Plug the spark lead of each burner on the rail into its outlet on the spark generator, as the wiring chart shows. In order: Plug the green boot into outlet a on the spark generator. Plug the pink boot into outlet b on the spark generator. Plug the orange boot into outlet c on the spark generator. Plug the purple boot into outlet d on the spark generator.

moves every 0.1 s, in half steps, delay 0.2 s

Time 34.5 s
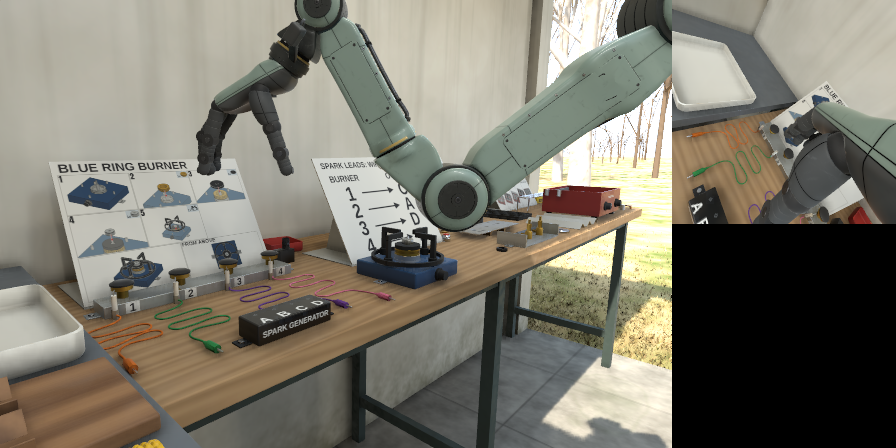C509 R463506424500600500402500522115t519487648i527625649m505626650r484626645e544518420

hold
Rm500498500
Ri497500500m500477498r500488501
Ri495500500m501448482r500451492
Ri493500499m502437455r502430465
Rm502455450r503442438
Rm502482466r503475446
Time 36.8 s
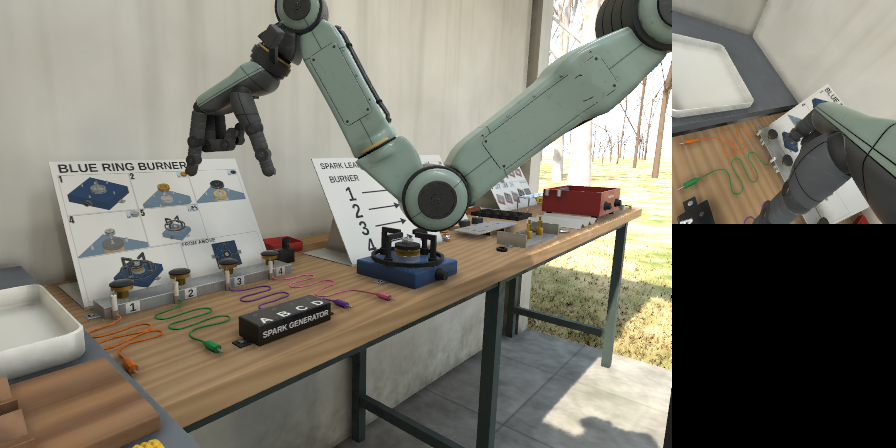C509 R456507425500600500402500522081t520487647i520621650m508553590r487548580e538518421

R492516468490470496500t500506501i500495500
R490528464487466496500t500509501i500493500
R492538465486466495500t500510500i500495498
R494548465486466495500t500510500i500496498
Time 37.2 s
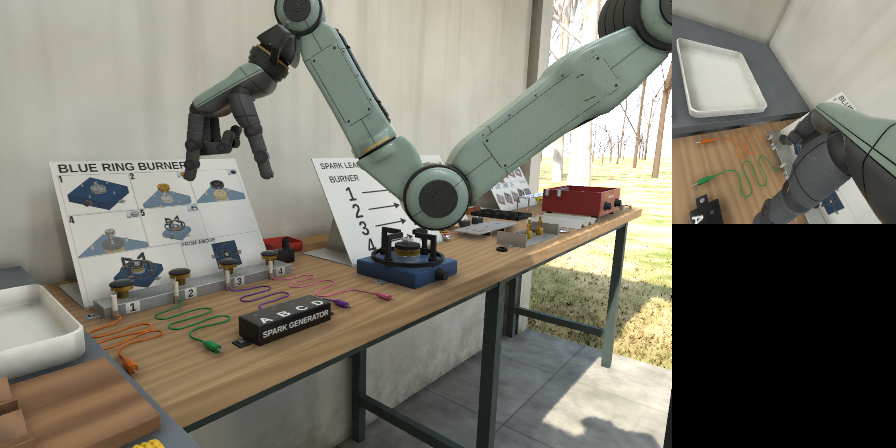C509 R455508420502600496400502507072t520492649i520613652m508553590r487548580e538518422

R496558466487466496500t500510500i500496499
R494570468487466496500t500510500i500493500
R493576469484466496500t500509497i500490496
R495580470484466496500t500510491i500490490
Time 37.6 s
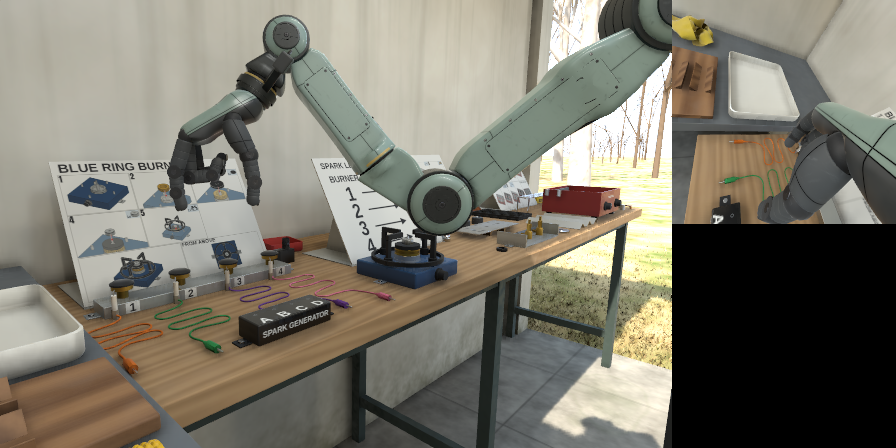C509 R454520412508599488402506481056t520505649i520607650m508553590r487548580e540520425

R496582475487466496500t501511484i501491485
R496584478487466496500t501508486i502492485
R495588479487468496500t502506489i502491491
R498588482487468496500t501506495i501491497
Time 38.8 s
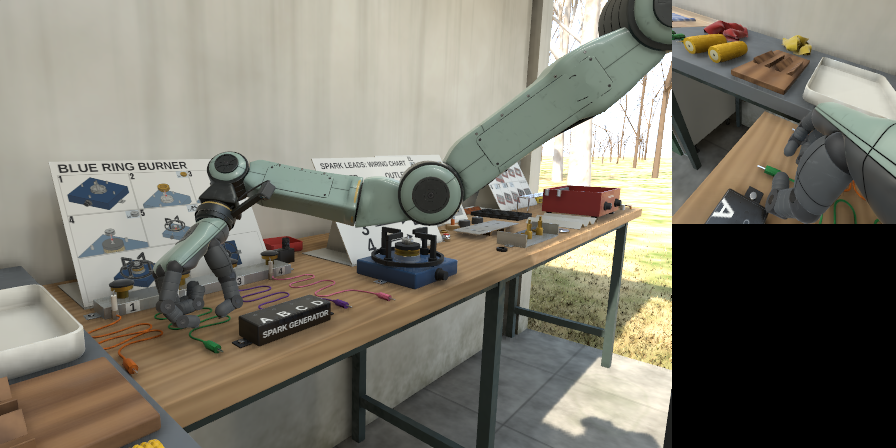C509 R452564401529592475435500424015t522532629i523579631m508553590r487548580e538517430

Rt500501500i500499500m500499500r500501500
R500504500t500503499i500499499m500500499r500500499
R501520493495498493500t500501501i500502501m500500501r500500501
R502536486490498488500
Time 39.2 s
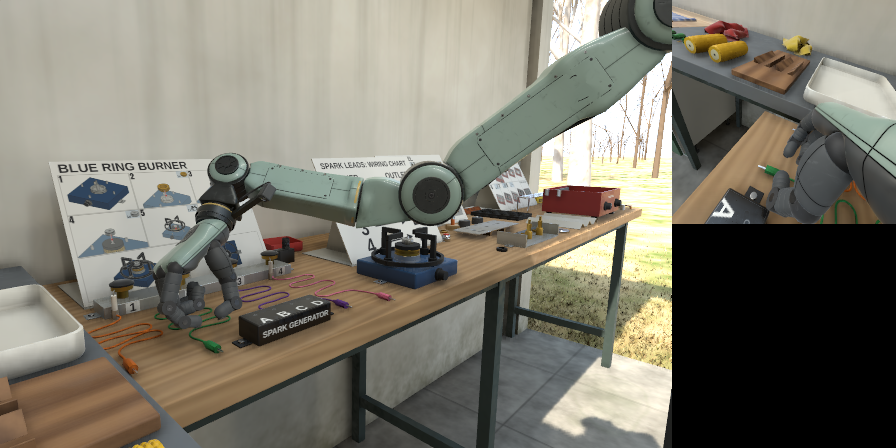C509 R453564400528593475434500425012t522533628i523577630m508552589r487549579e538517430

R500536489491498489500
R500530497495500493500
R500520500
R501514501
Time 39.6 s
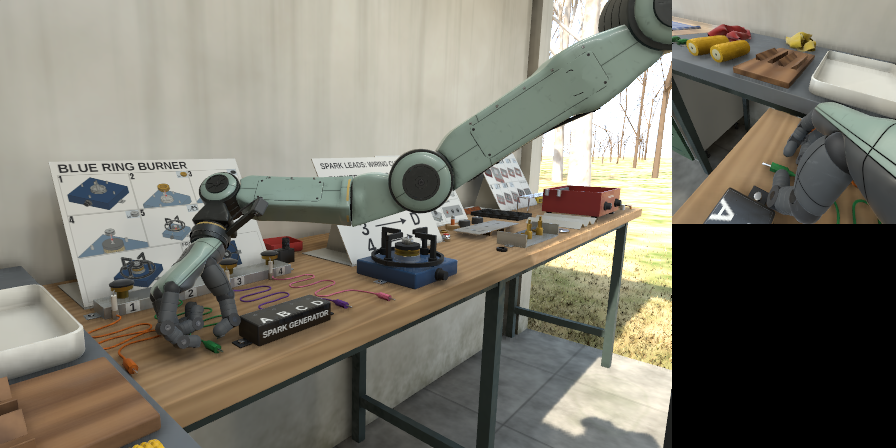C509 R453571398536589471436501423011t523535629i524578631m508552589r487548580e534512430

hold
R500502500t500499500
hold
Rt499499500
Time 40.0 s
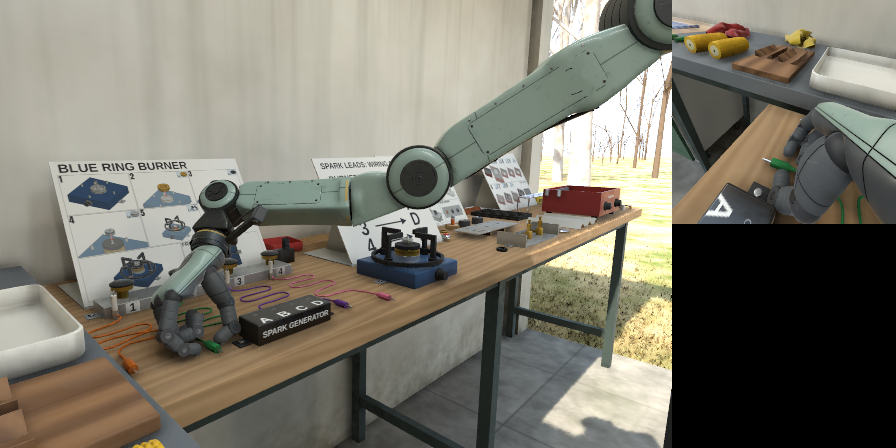C509 R453573398536588470435501424011t523535629i524578631m508552589r487548580e533511430

hold
R500502500i499501500
R500504500
hold
Rt499499500
hold
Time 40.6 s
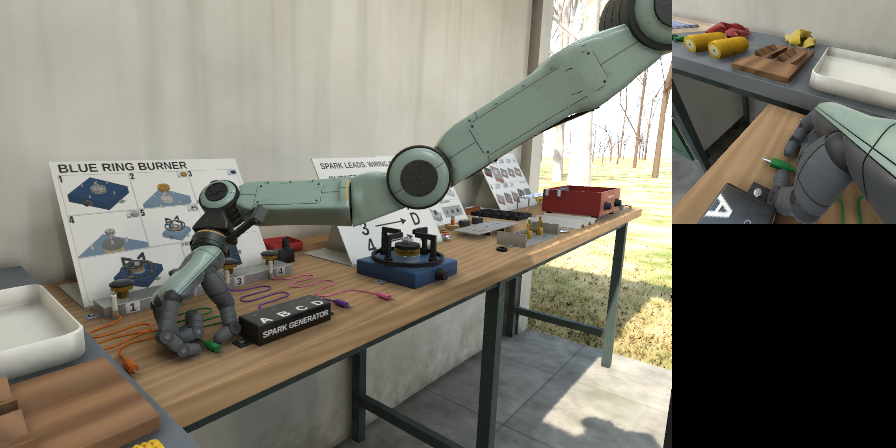C509 R453573398536588470435500424012t522534628i523578630m508552589r487548580e533511430

hold
R500504500t499503500i500497500
Rt500504500i501495500
hold
R500504497i501495500
Rt499502501i500496501
Ri500496501
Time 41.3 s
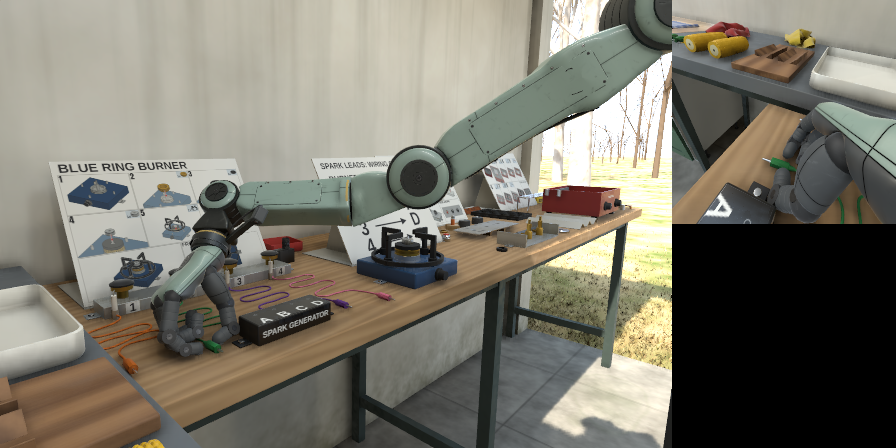C509 R453573398536589470435500424007t523537628i524574630m508552589r487548580e533511430

Rt499502500i500495500
Rt500498500i501495500
Ri501495500
Rt500502500i500499499
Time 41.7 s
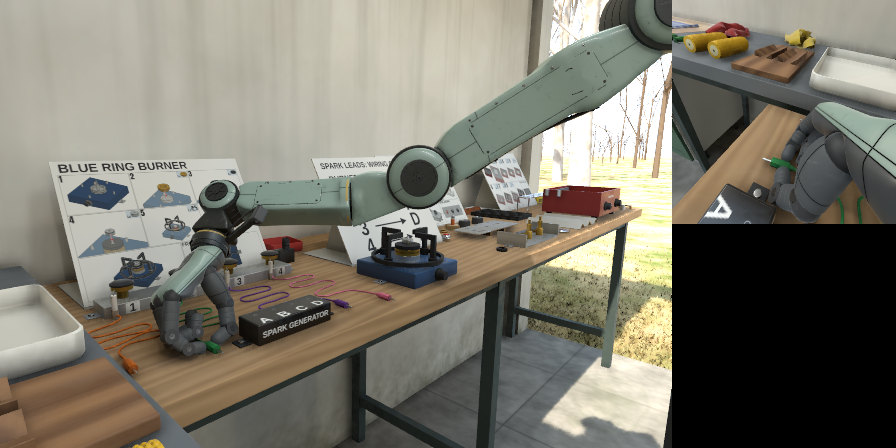C509 R453573398536589470435500424002t523539628i524569631m508552589r487548580e533511430

R501502501t500507498i500497497m500500497r500500497
R501496501t501510497i501494496m500500496r500500496e499490501
R500482500t500509497i501493496e497476500
R499464499t500506498i501494497m500500496r500500497e497462500
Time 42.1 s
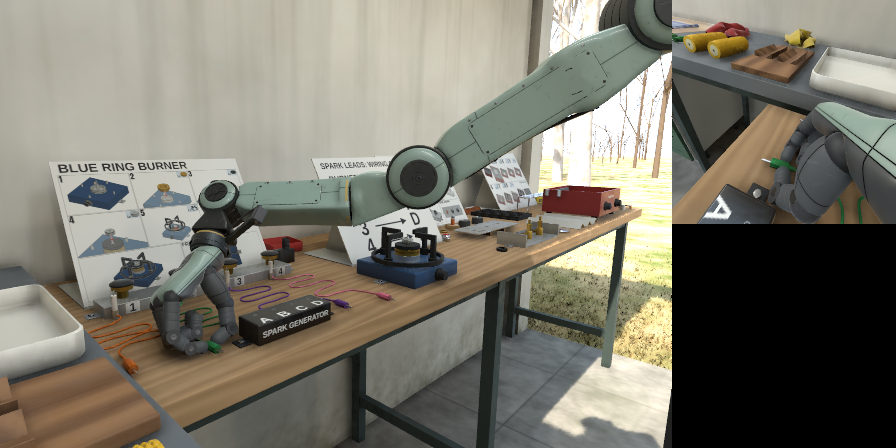C509 R453573398536588470435500424001t523539628i525567630m508552589r487548579e533511430

R501452499t500503499i500496499m500500496r500500497e500458500
R501444499i501496499m500500496r500500497e503458500
R500446500m500500496r500501497e500458500
R500454500m500500496r500501497e499456501
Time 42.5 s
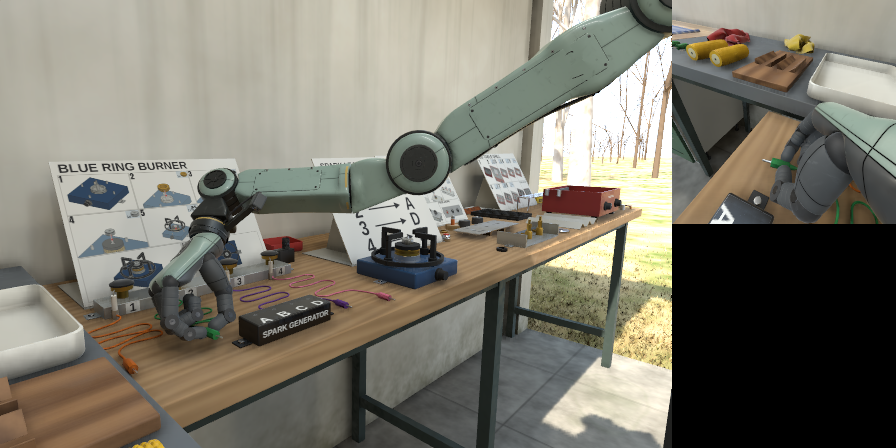C509 R453566398536588470435500424000t522541628i525567630m508553583r487548574e533504430

R500458500e499456501
R500458500m500501497r500501497e499456501
R500458500e499456501
R500458500e499456501
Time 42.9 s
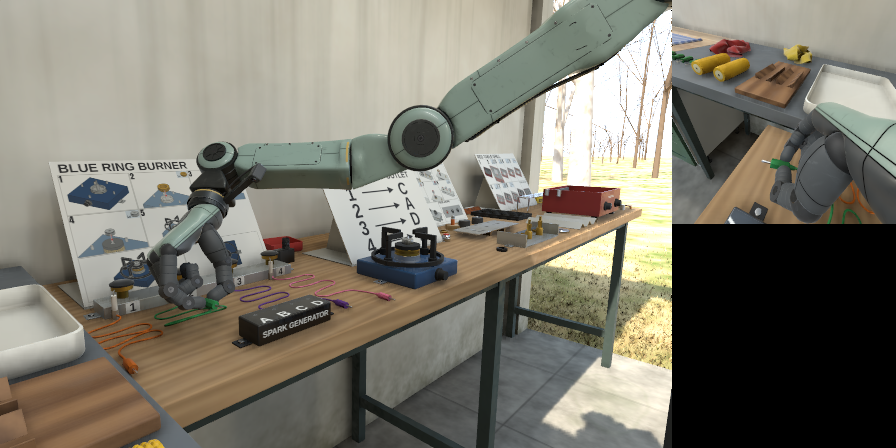C509 R453555398536588470435500424000t522540628i525566631m508553578r487549571e533495430

R500460500r500501499e499456501
R500468500e497454500
R501482501e497468500
hold
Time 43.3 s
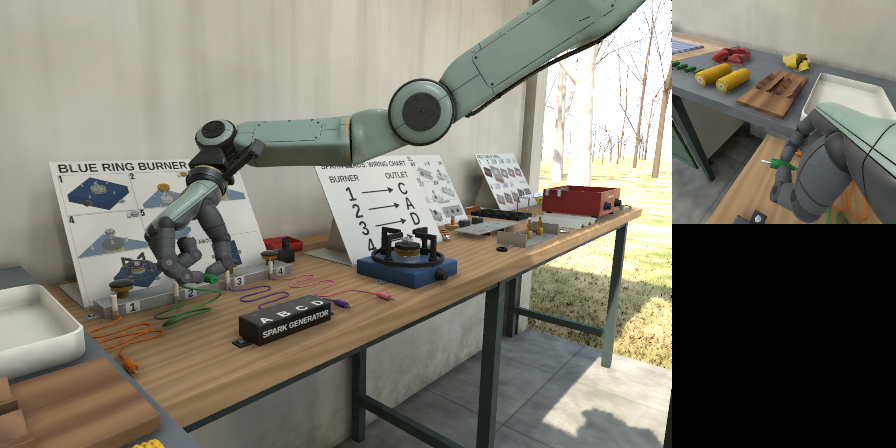C509 R453546398536588470435500424000t522540628i525566631m508554576r487551568e533485430

R500498500
hold
hold
hold
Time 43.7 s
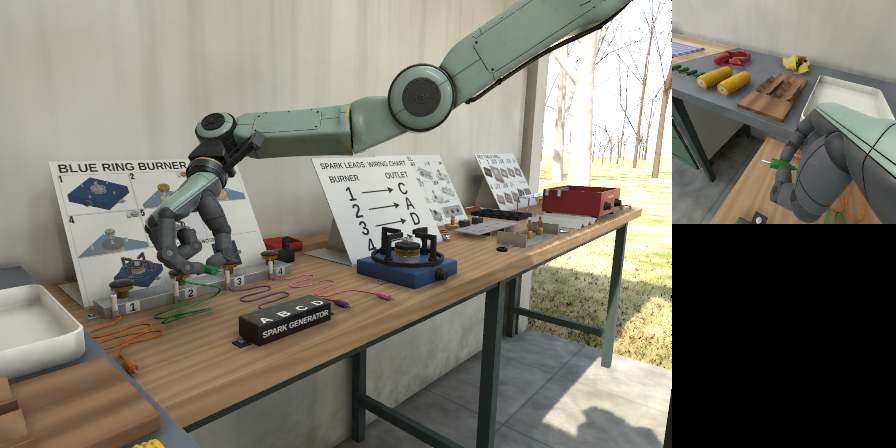C509 R453544398536588470435500424000t522540628i525566631m508554576r486551568e533481430

R500498500503496511500t501505498
R501498499509494522500t502505498
R504500498514494526500i501495497
R506498500515494531500t502507497i501494496
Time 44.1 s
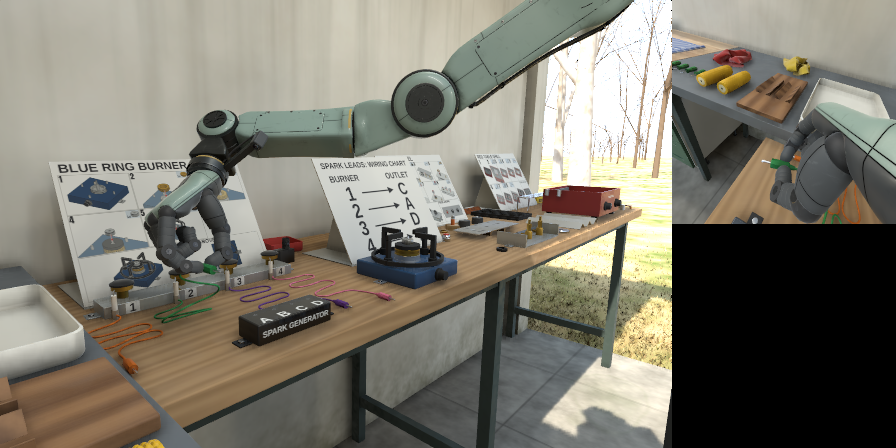C509 R452544398531591473437498423000t522541628i525566631m508554576r486551568e534483430

R507498501514494532500t501508497i501492496
R509500502514494532500t501509496i501492495
R507502504514494532500t501510496i501491495m500500499
R510502504515494531500t502511495i502490494r500501499
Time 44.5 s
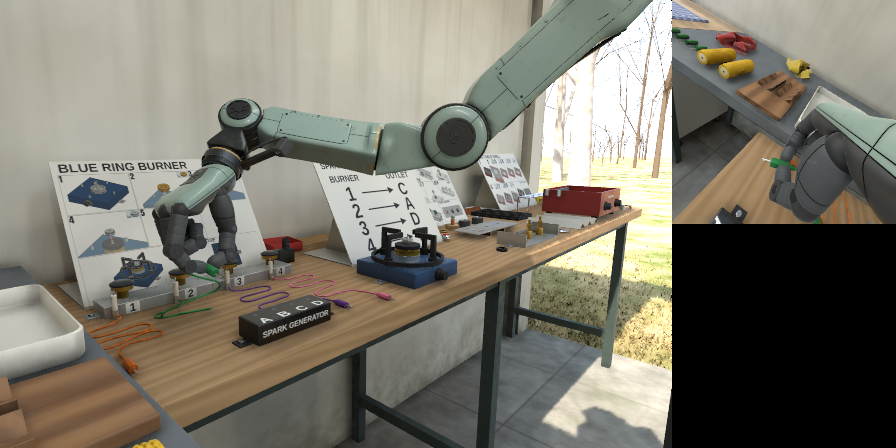C509 R453544399509598485441493420000t523541628i525566631m508554576r486551568e545495427

R514502505515494531500
R517504505514494532500t502512495i502489494
R519504506515492533500
R520504511517492532500
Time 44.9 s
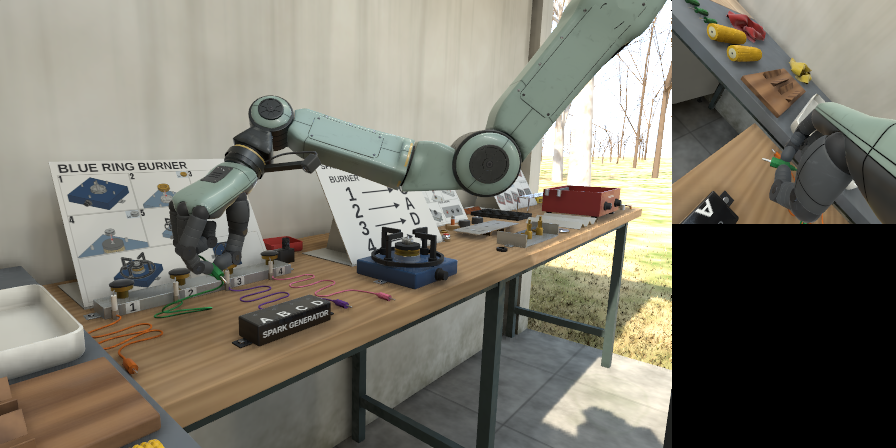C509 R454544400486599496447489416000t523541628i525566630m508554576r486552567e557505424

R520506511515494531500t501508497i502492496
R522510512514494532500t501507497i501493497
R525510512514494532500t501506497i501494497
R526510513514494532500t501507497i501493496
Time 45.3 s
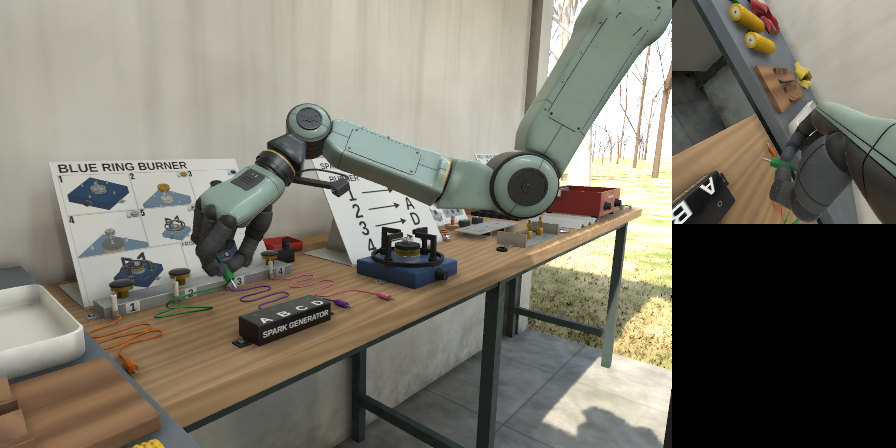C509 R458545403462592507454488412000t523541628i525566631m508554576r486552567e571513422

R523512513515494533500t501506498i501494497
R523514513515494533500t501505498
R522516515517494532500t501507497i501493496
R520516516517494532500t501508497i502492496
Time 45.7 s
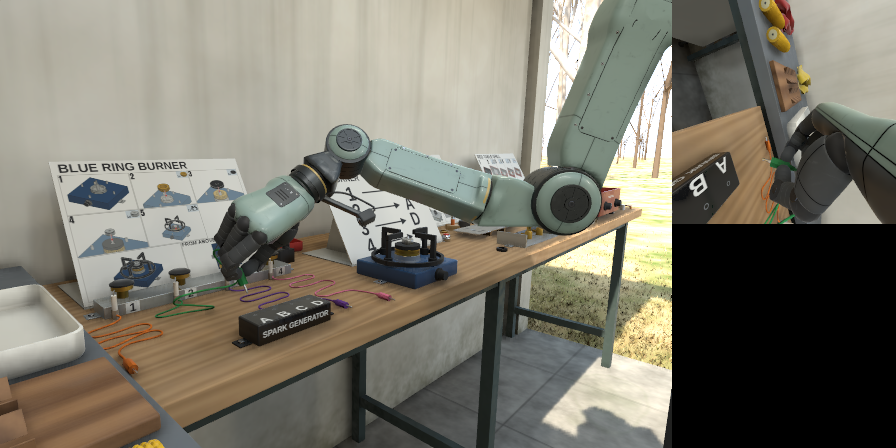C509 R462547406440578515462488408000t523541629i525566631m508554576r486552567e586520421

R519518515514494532500t501507497i501493497
R515520514514494532500t501505497i501494497
R509522511514494532500
R506524508512494528500
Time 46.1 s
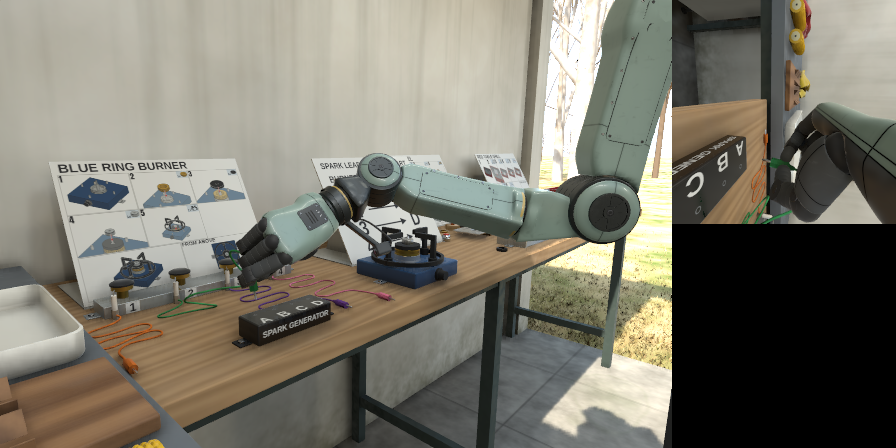C509 R466550409422560520469491405000t523541629i525566631m508554576r486552567e601523421

R502520507509496519500t501506498
R499510504505498510500
hold
hold
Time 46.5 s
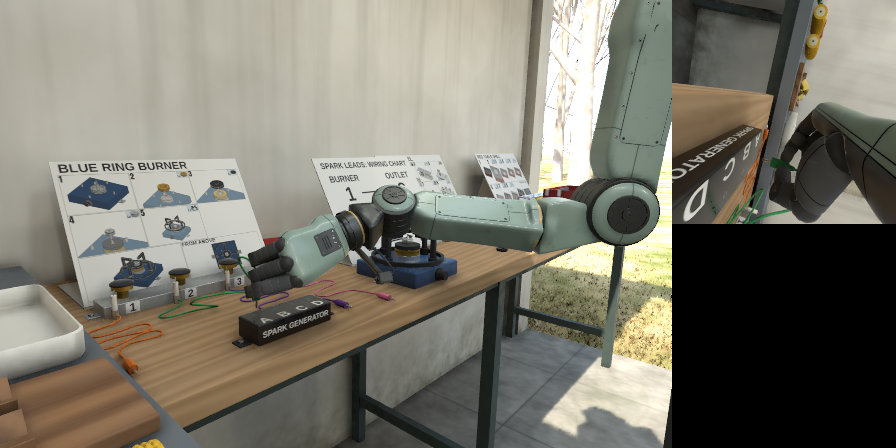C509 R466553411412543521474494404000t523541628i525566631m508554576r486552567e608523420

hold
R499506499503500494500
R497512500504500490500
R497512500
R499508499
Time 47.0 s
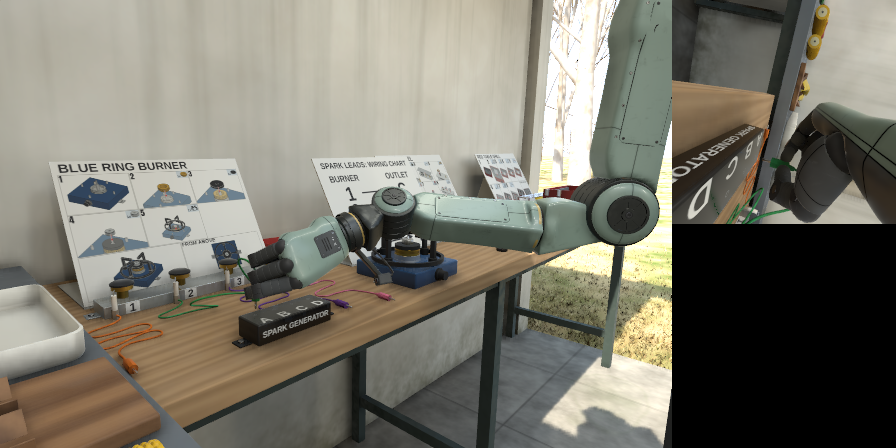C509 R466554411413544521474495404000t523541629i525566631m508554576r486552567e607523420

R501508499
R503508500
R500506500
hold
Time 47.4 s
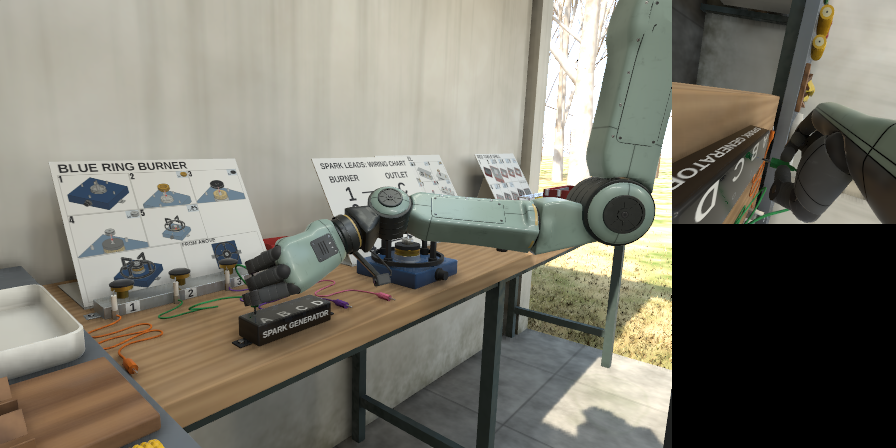C509 R466556411414546522474496404000t523541629i525566631m508554576r486552567e606523420

hold
hold
hold
R501504501
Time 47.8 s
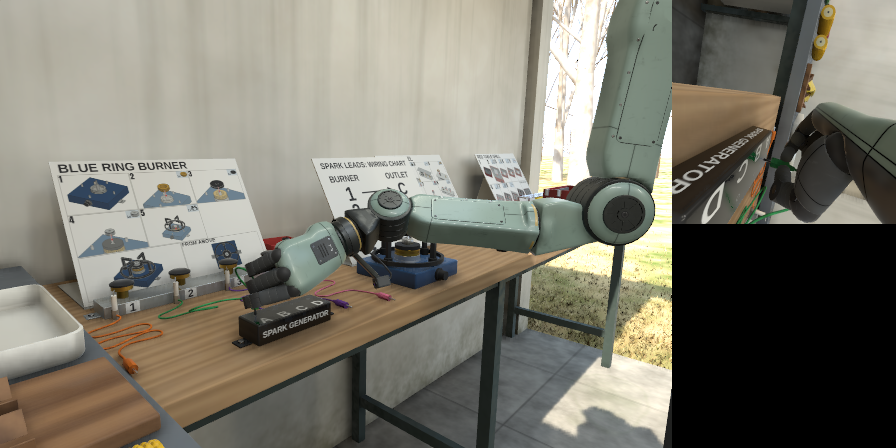C509 R466557411414546522474496404000t523541629i525566631m508554576r486552567e606523420

R501508501499502499500
R500510500
R500514500t501508497i502492496
R499516501t501509496i502491495
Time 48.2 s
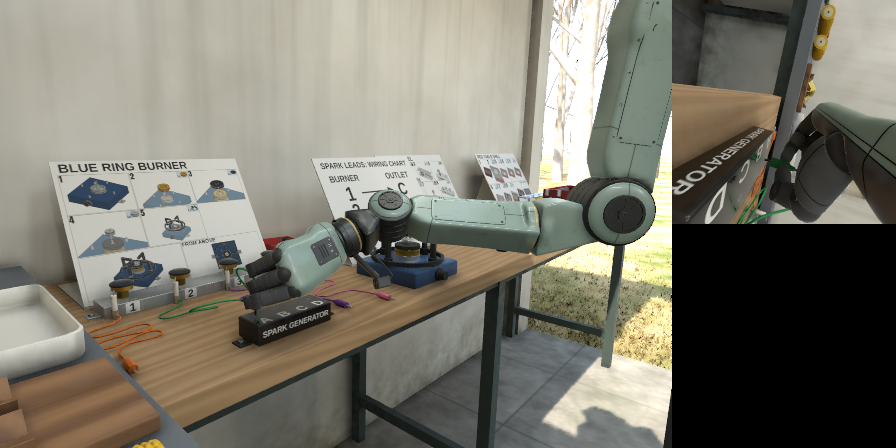C509 R466557411414547522473496404000t523541628i525566631m508554576r486552567e606523420

R500516503t502510495i502490494
R501516501t502511495i502489494
R501518501t502512495i502487493
R500520503
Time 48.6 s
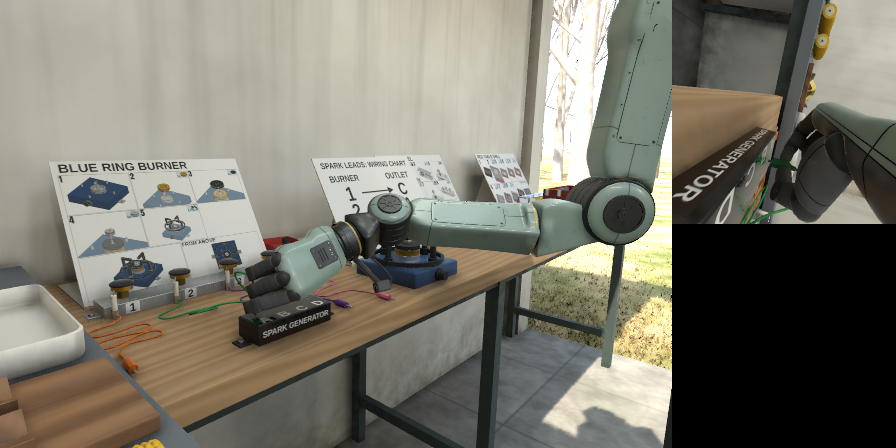C509 R466559411414547522473496404000t522542628i525566631m508554576r486552567e606523420

R500522503t503512495
Rt504512495
hold
hold
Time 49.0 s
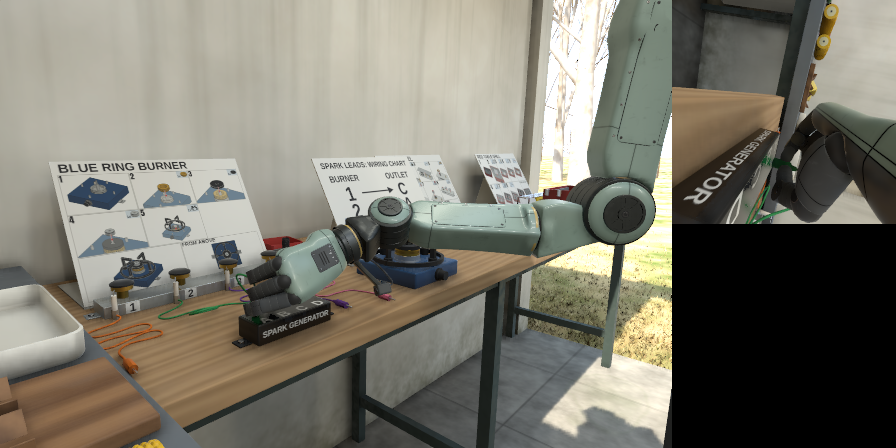C509 R466560411414547522473495404000t521542628i525567631m508554576r486552567e606523420

hold
R500506500
R500498500
R500496500
R500496500
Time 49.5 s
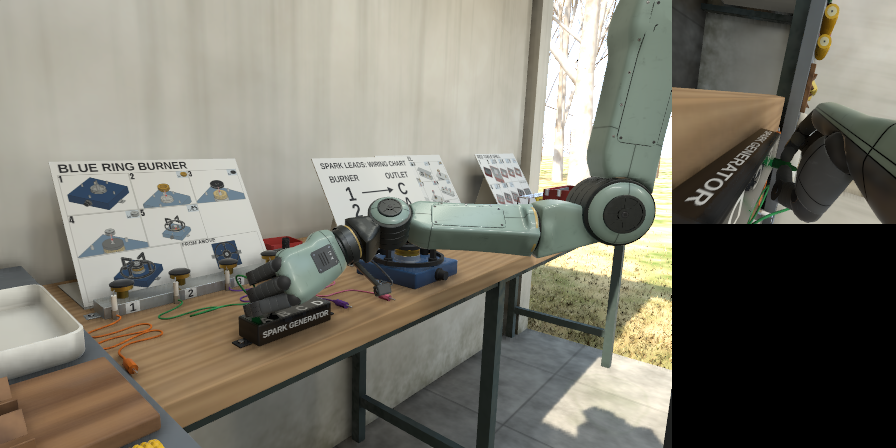C509 R466560411415547522473496404000t522542628i525566631m508554576r486552567e606523420

R500496500t503509496i502491495
Rt502505498i501494497m500501500
Rt501507497i501493496
Rt501506498i501494497
Rt501505498i501495497
Rt500502499i500498499
R500502500t500499500i500501500
hold
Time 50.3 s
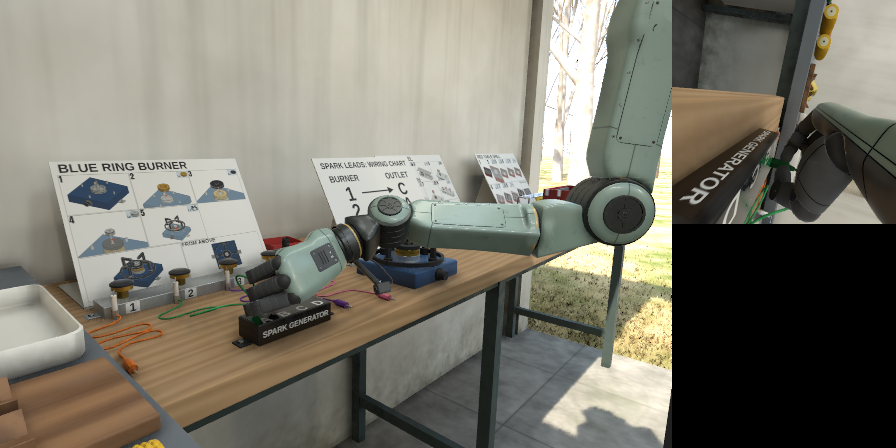C509 R466560411415547522473496404000t523541629i525566631m508555575r486552567e606523420

R500502500t500499500i500501500
R500500500500500497500
R501494501498500493500t501497500i500503500
R506484500495498487500t500493500i499509499m500499504r500498504
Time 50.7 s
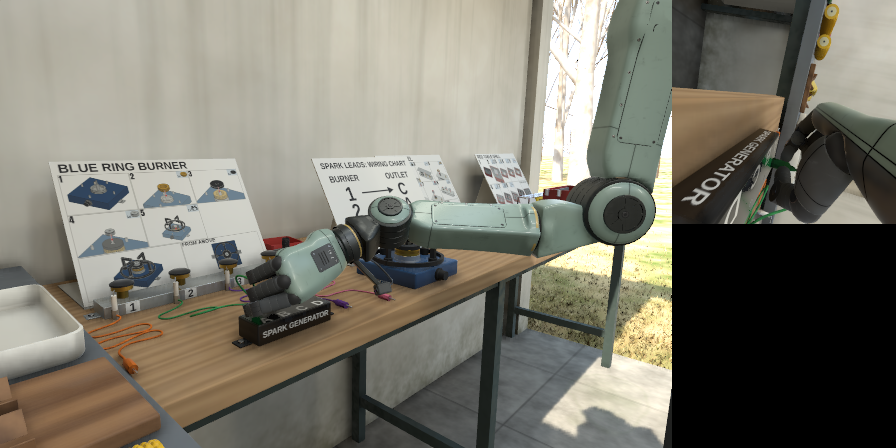C509 R466560411415547522473496404003t523540629i525568632m508555575r486552567e606523420

R511478497494500483500t500493500i499511499m500499507r500497507
R515476498491504478500t499497500i499507499m500500507r500497508
R518478501486508471500t499501500i499502500m500500507r500499507
R525482512485512469500m500499506r500500505
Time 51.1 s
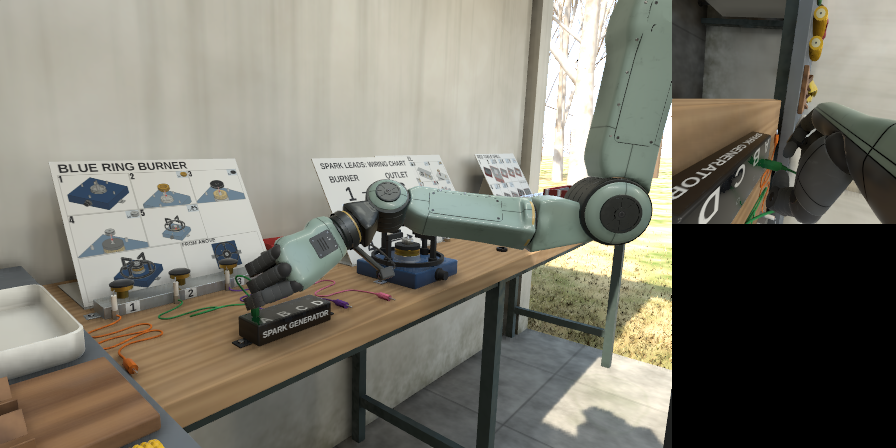C509 R468557411420556520472495404013t523533629i524578631m508553581r487549572e605523420

R532484521483512471500i500499500m500499505r500500503
R541486530482512470500t500501500m500499503r500500502
R547488535482512470500
R551492542483510471500
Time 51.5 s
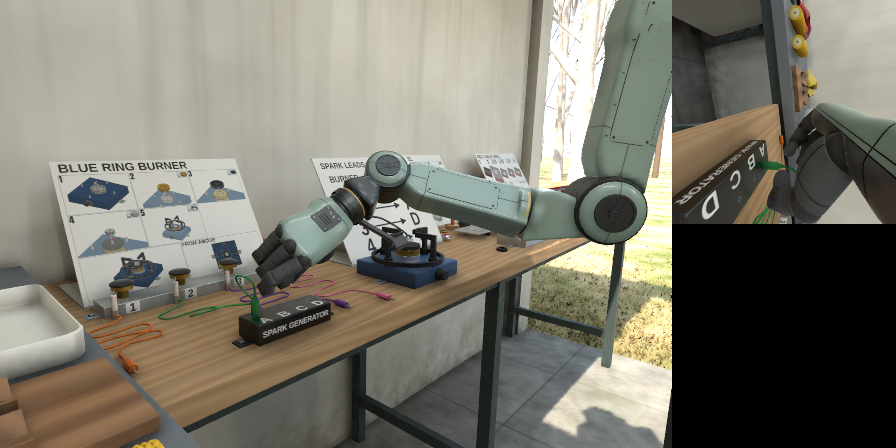C509 R475553413436575518463490408012t522535629i523578631m508553588r487549579e604523421

R554494547485510469500
R557496553485512469500
R557500556485510469500
R559504560483510468500
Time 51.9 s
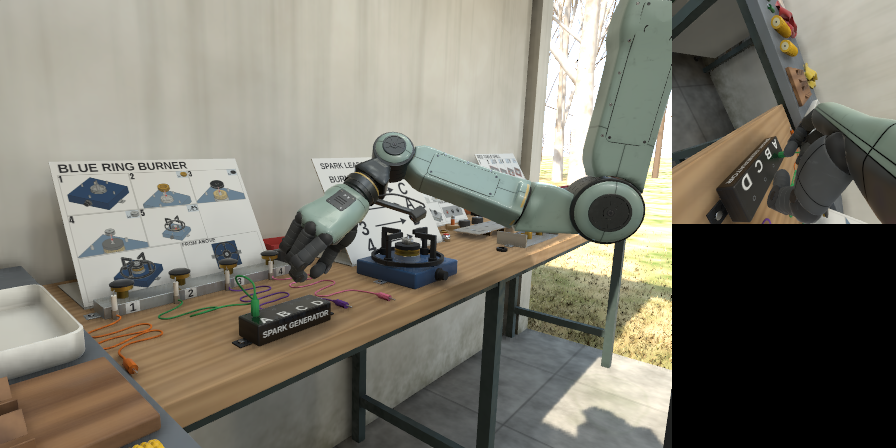C509 R488552423455589511453488413011t522535629i523578631m508552589r487549579e604523422

R558504561483512468500
R556508560485510469500
R555512559485510469500
R550514557483510468500
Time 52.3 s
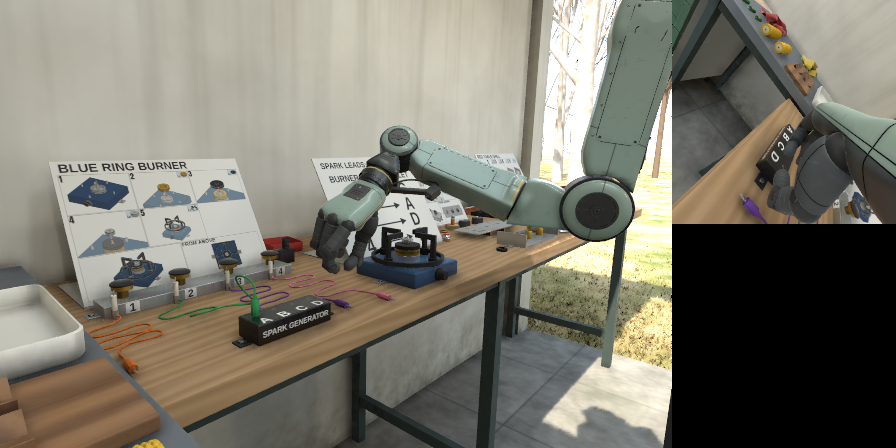C509 R502553435477597502443488419011t522535629i523578631m508552589r487549579e603523425

R546516556483510468500
R539520552485512469500
R532522548485512469500
R523526540483510471500
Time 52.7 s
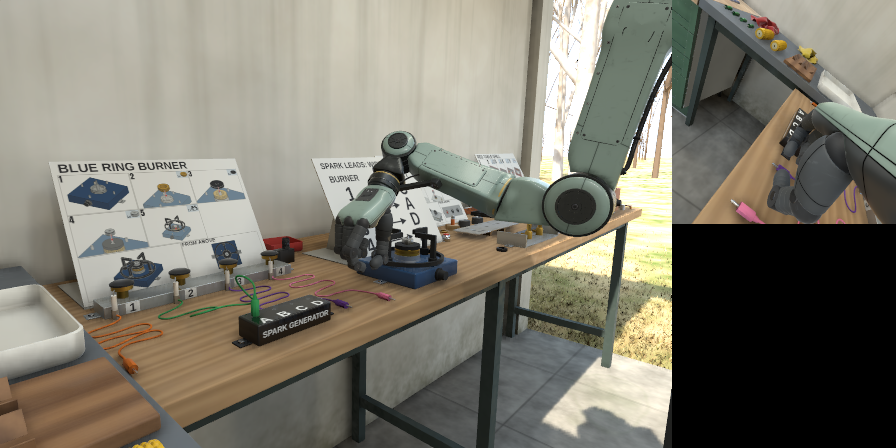C509 R514556447499599489434491425011t522535629i523578631m508552589r487549579e600522430

R515528533485510472500
R508526524486508474500
R501522514489506479500
R499512507495504487500
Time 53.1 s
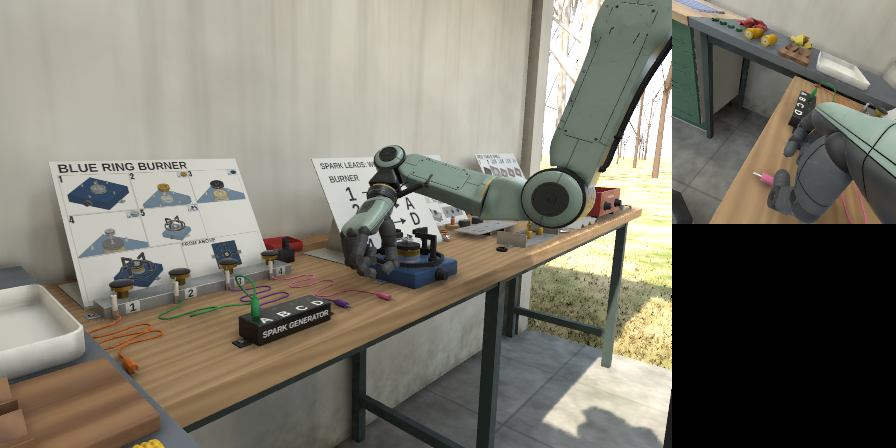C509 R520562454518595476427497432011t522535629i523578631m508552589r487549579e594520437

hold
R500500500
hold
R500504500
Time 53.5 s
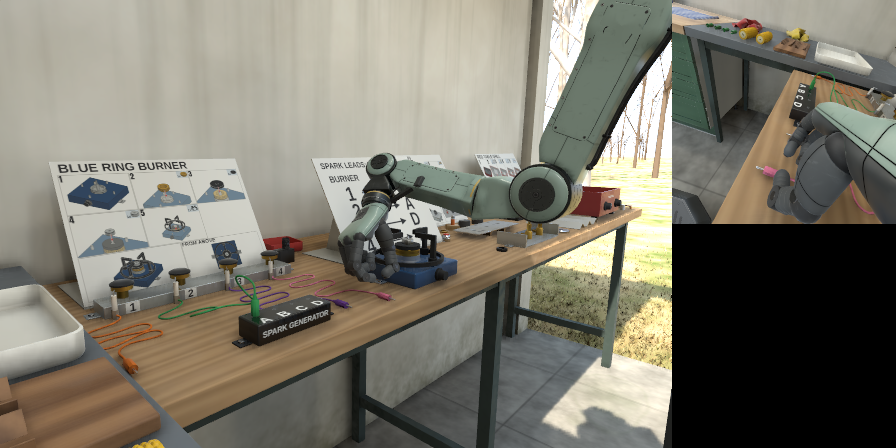C509 R520564456525592471425500434011t522535629i523578631m508552589r487549579e591518440

R505520494494498495500
R509536490490494491500
R505536491491494492500
R500528497494498495500
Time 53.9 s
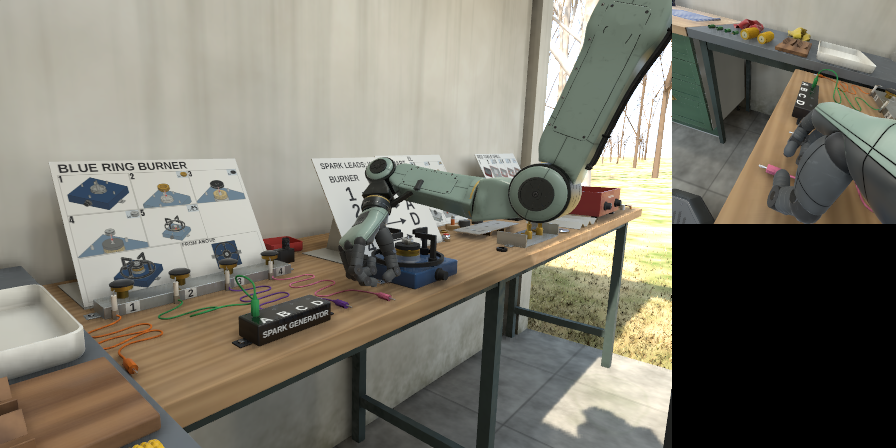C509 R521567455528591469426500433011t522535629i523578631m508552589r487549579e590518440

R500520500497500497500
R501514501
hold
R501504499
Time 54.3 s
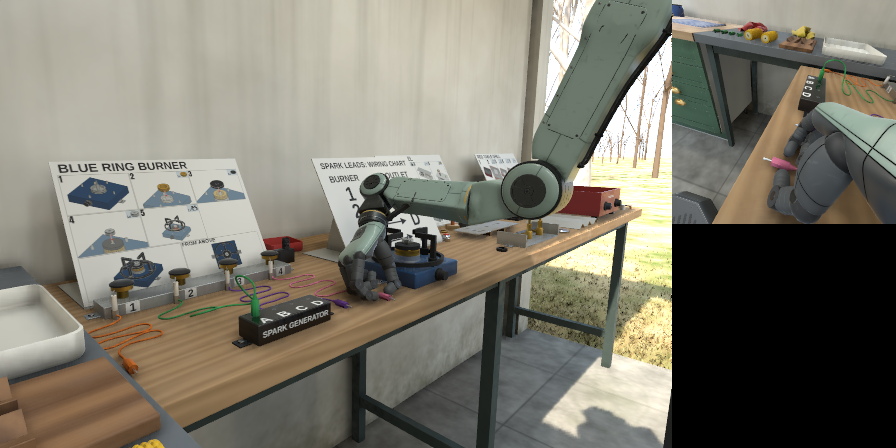C509 R522573454532588466427500431011t522535629i523578631m508552589r487549579e588517442

hold
hold
R500504497t499502500i500497500
Rt499503500i500495500
hold
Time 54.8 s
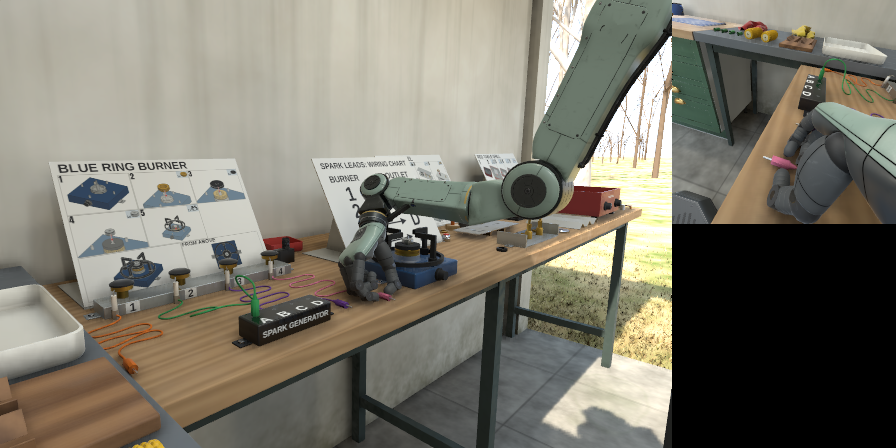C509 R522573454532589466427500431010t523535628i523578630m508552589r487549579e588517442

Rt500503500i501495500
Ri501495500
Rt499502501
Rt499502501i500495501
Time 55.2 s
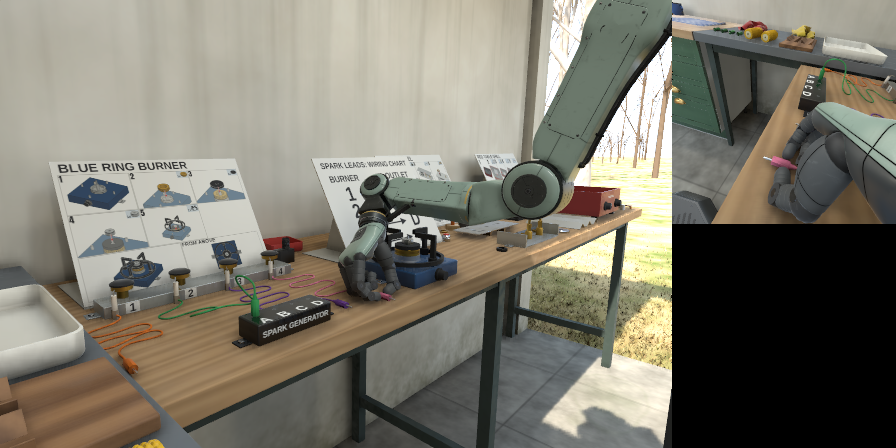C509 R522573454532589466427500431004t523538628i524572630m508552589r487549579e588517442

Rt499503501
Rt499500500i499501500
Rt500502499i501497498r500500499
R501502499t500506497i501493496m500500497r500500496
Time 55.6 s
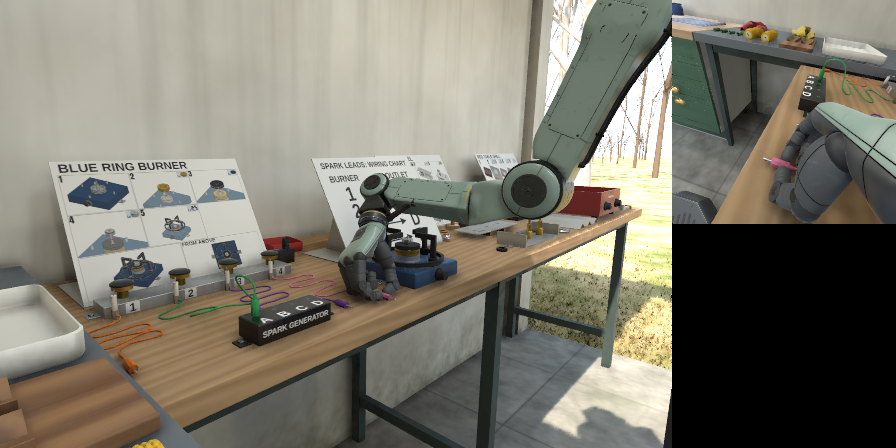C509 R522573454532589466427500431001t523540629i524568631m508552589r487549579e588517442

R500492497502498504500t501510495i502490494m500500496
R499480499505498510500t501509496i502492495m500500496r500500496
R500470497511496518500t501506498i501494498m500500496r500500497
R500466494514492526500t500505499i500496499m500500496r500500497
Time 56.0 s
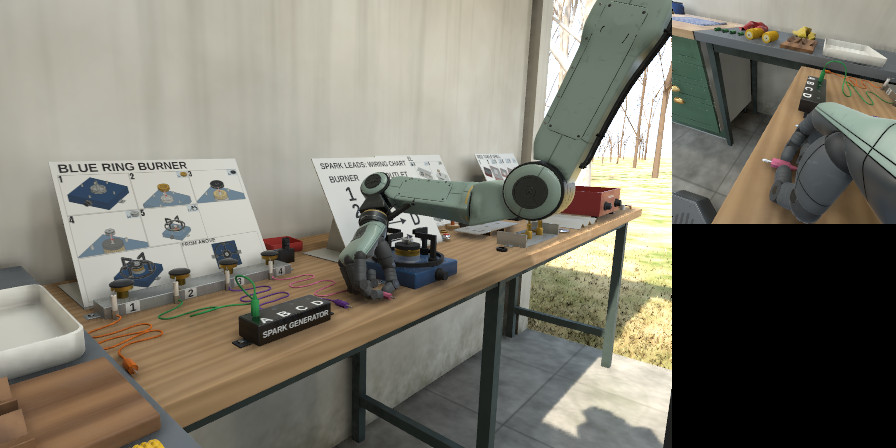C509 R522572454530590467428499431000t523541628i525566630m508552586r487549576e588518442

R497464492515492531500i500495498m500500496r500501497
R493464490515492531500t501507497i501494496m500500496r500501497
R488468486515492531500t501506498i501495497m500500496r500501497
R485472484515490531500t501507497i501494497m500500497r500501497
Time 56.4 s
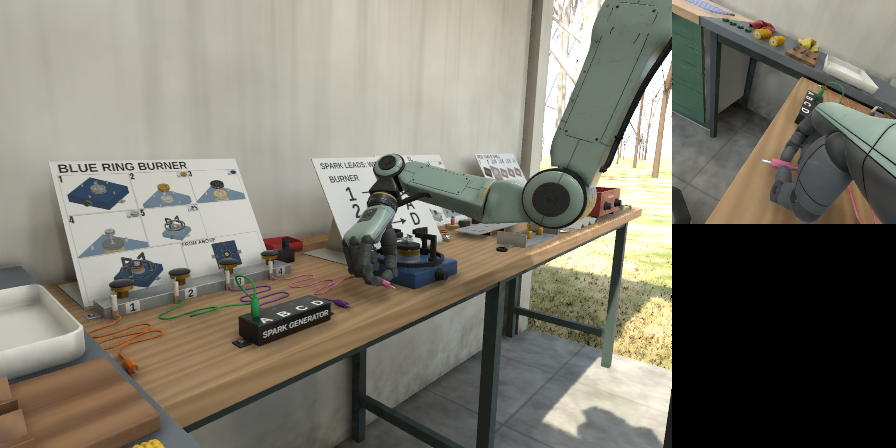C509 R520565453512597479432493427000t522541628i525566631m508552581r487550572e595520437

R479472478515490531500t501506498i501495498m500501497r500501497
R475474474517492532500t501505498r500501498
R470476470517492532500m500501499r500501499
R465478465515492531500t501507497i501493496
